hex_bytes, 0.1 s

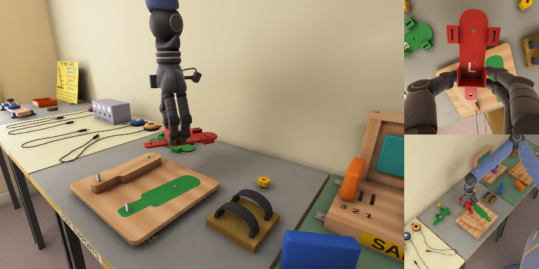R -78 198 575, 2 100 1, 40 0 -92, 52, tips 0 -38 176, 15 36 178, -15 37 178. Camera 1112, 0 34 94, 100 0 0

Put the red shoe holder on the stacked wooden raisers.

6DB7D07FF8018036A8C1E800800800800800800800800800
